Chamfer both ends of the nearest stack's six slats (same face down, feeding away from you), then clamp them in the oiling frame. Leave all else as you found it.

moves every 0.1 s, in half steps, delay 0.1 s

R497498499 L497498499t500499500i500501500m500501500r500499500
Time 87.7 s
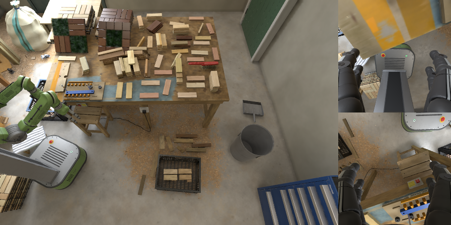C563 R321802392500600500409500540126t518426647i518574647m482574647r482426647e268767344 L254822436500600500591500460126t518574647i518426647m482426647r482574647e191775393

R501496504 L497494499t500494500i500506500m500506500r500494500
R506492513502504499500 L499486498t500488500i500512500m500512500r500488500
R517484532504508499500 L499468498t500489500i500511500m500511500r500488500
R528476552505512496500e535484535 L499448498t500491500i500511500m500511500r500489500e503492501
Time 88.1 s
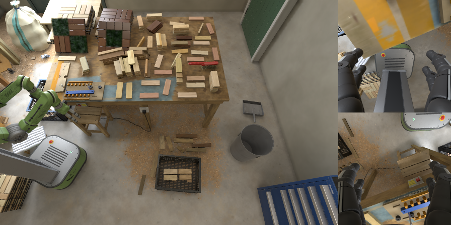C563 R322801394500600501409500542126t518426647i518574647m482574647r482426647e269767345 L254821436500600500591500460114t518565647i518435647m482435647r482565647e192775393

R539468567507514496500 L499432504500498500500t500494500i500510500m500510500r500490500
R546462577509518495500 L498426513500494500500t500495500i500504500m500504500r500496500
R553460579509524495500 L494430533500484500500t500495500i500504500m500504500r500496500
R560460575510526492500 L491442556500470500500t500501500i500507500m500507500r500493500
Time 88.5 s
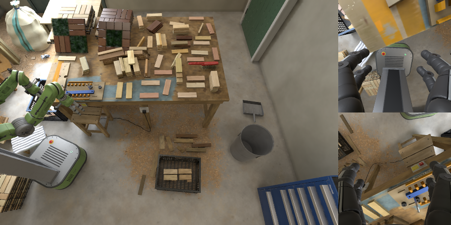C563 R333794411503600505416500554126t518426647i518574647m482574647r482426647e282763357 L253805439500600500593500464095t518556647i518445647m482445647r482555647e194768396

R566462567511530490500 L486454578498456501500t500491501i500523499m500523499r500477499
R571462563513532489500 L478464594500446500500t500499500i500501500m500501500r500500499
R577462555513536487500 L472470602501438502500t500492500i500505500m500505500r500495500
R583464548514540485500 L468474601501434502500t500502499i500489500m500489500r500511500
